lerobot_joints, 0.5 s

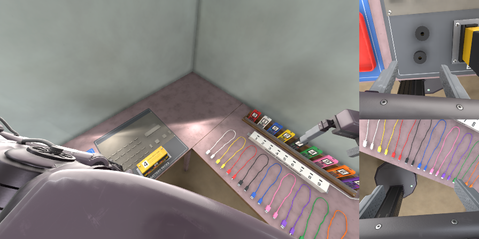R joints -19 130 25 116 -72 33 137, 418 -324 1256, 0 0 -100, 0 -100 0, 110. L joints 15 84 -89 123 -20 -38 155, 141 313 864, 0 0 -100, 79 -61 0, 65. Torso joints 907. Base. Head 20 54. Camera 122 26 1608, 54 20 -81, 34 -94 0
{"right_j1.pos": -19.2, "right_j2.pos": 129.7, "right_j3.pos": 25.3, "right_j4.pos": 115.9, "right_j5.pos": -72.5, "right_j6.pos": 33.2, "right_j7.pos": 136.7, "right_grip.pos": 100, "left_j1.pos": 15.3, "left_j2.pos": 83.7, "left_j3.pos": -89.2, "left_j4.pos": 123.0, "left_j5.pos": -20.4, "left_j6.pos": -37.6, "left_j7.pos": 155.1, "left_grip.pos": 59, "t1.pos": 907.3, "forward.pos": 0.0, "left.pos": 0.0, "turn_left.pos": 0.0, "pan.pos": 20.1, "tilt.pos": 54.4}

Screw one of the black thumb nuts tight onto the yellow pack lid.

{"right_j1.pos": -19.2, "right_j2.pos": 129.6, "right_j3.pos": 25.3, "right_j4.pos": 115.9, "right_j5.pos": -72.5, "right_j6.pos": 33.2, "right_j7.pos": 136.8, "right_grip.pos": 100, "left_j1.pos": 14.2, "left_j2.pos": 79.7, "left_j3.pos": -89.2, "left_j4.pos": 117.9, "left_j5.pos": -19.0, "left_j6.pos": -36.6, "left_j7.pos": 157.9, "left_grip.pos": 59, "t1.pos": 907.4, "forward.pos": 0.1, "left.pos": 0.0, "turn_left.pos": 0.0, "pan.pos": 20.1, "tilt.pos": 54.4}
